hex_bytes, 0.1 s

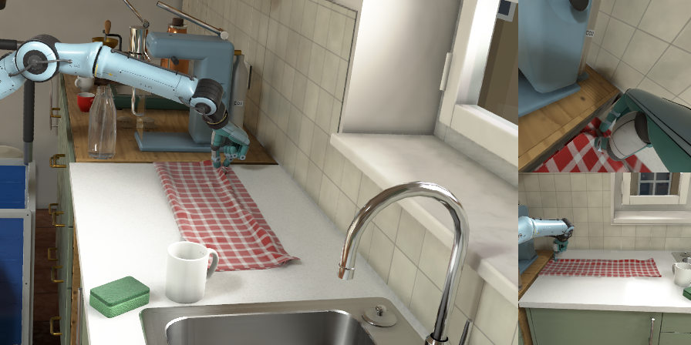R -27 692 1975, -13 98 16, 79 0 61, 3, tips 18 40 148, 19 70 149, 8 52 89, -12 48 78, -26 47 70. Camera 711, 4 34 94, 99 -11 0

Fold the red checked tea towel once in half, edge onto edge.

7FF8177FE800800800FFF7FA81B8007F57EC801800800800800800800800800800
